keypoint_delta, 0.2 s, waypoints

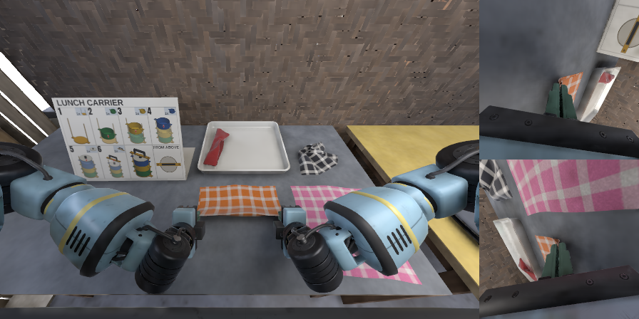R 131 473 218, 0 71 71, -1 71 -71, 2. L -134 472 218, 0 70 71, 0 -71 70, 2. Base. Head 0 46. Camera 1304, 0 72 70, 100 0 0

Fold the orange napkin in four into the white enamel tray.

R500500500500497503500503497 L500501500499496503499502497
